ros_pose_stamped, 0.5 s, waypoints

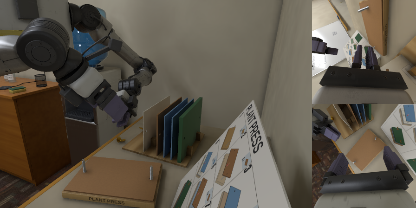R 561 45 245, -3 62 -78, 100 2 -2, 94. L 423 155 130, 62 -66 -43, 7 59 -80, 14. Base. Camera 959 -150 392, -72 62 -32, 65 76 0
right_pose: {position: {x: 0.5606, y: 0.0446, z: 0.2450}, orientation: {x: -0.664, y: -0.672, z: -0.222, w: 0.241}}
right_gripper: {position: 0.0940}
left_pose: {position: {x: 0.4232, y: 0.1549, z: 0.1298}, orientation: {x: -0.118, y: 0.837, z: -0.435, w: 0.309}}
left_gripper: {position: 0.0137}
base: {forward: 0.0000, left: 0.0000, turn_left: 0.000}

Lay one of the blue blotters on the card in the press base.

right_pose: {position: {x: 0.5602, y: 0.0445, z: 0.2447}, orientation: {x: -0.664, y: -0.672, z: -0.222, w: 0.242}}
left_pose: {position: {x: 0.4253, y: 0.2119, z: 0.2023}, orientation: {x: 0.138, y: 0.918, z: -0.262, w: 0.265}}
